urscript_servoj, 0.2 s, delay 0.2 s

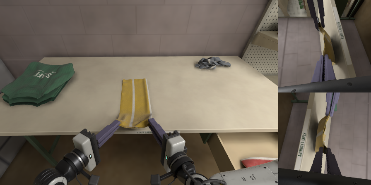R joints 59 40 -110 123 -38 -71 18, 486 -50 898, 91 36 -19, 20 1 98, 13. L joints -15 20 -16 123 33 -24 -102, 484 90 896, 84 -52 -17, -20 0 -98, 3. Torso joints 358. Base. Head 0 40. Camera 155 0 1336, 77 0 -64, 0 -100 0
servoj([1.0285, 0.7007, -1.9249, 2.1548, -0.6657, -1.2367, 0.3174]) # right
rq_move(230) # right
servoj([-0.2541, 0.3457, -0.2777, 2.1495, 0.5747, -0.4125, -1.7805]) # left
rq_move(250) # left
set_torso([0.358])
set_base([0.000, 0.000, 0.0000])
set_head([0.0005, 0.6963])

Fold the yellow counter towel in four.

servoj([1.1841, 0.7448, -1.8461, 2.3397, -0.2930, -1.2572, 0.1989]) # right
rq_move(236) # right
servoj([-0.1730, 0.2576, -0.1979, 2.3356, 0.5051, -0.8423, -1.6165]) # left
rq_move(246) # left
set_head([0.0005, 0.6952])
